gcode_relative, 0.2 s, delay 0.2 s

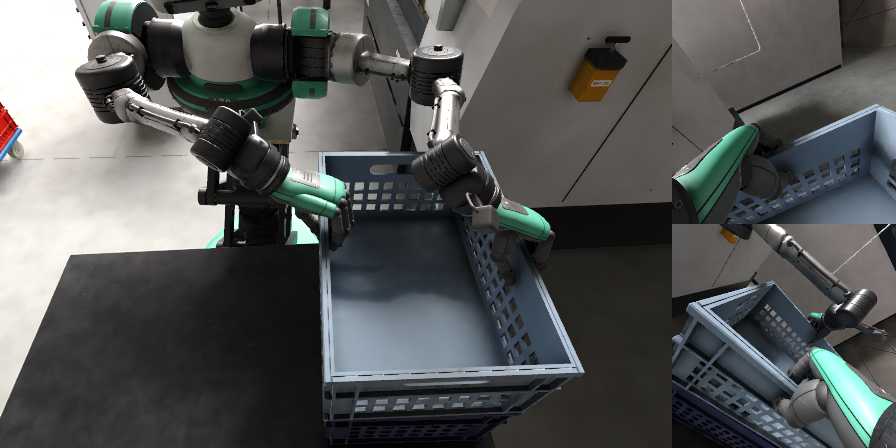R 549 263 1073, 13 20 -97, -7 98 19, 0, tips 15 32 124, 21 46 124, 5 47 123, -13 47 122, -28 50 109. L 617 543 1070, 29 19 -94, 9 -98 -17, 0, tips 16 -36 124, 24 -50 124, 8 -50 125, -9 -50 122, -30 -58 109. Camera 935 262 1553, -64 1 -77, -2 100 3

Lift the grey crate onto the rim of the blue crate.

T1 G91 G1 X-2.5 Y2.3 Z-11.5
T2 G91 G1 X-0.8 Y0.7 Z-11.1 A0.5 B0.3 C-0.6 S0.0
T2 M100 (middle) -0.2 2.7 -1.9
T2 M100 (ring) 0.7 3.2 -1.9
T2 M100 (little) 1.1 1.4 0.1
